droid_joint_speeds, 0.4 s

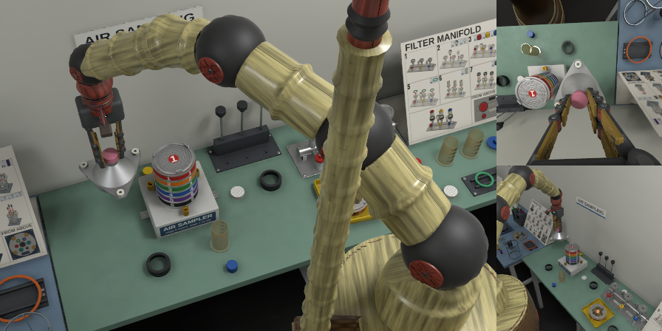R joints -53 52 16 59 1 51 33, 489 615 295, 0 1 -100, -33 94 1, 33. Torso joints 464. Base. Camera -508 321 1500, 62 -1 -78, -2 -100 1

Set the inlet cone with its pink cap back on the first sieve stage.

[0.24, -0.36, 0.11, 0.33, 0.00, -0.08, -0.24, 0.82, 0.000, 0.000, 0.000, 0.000]
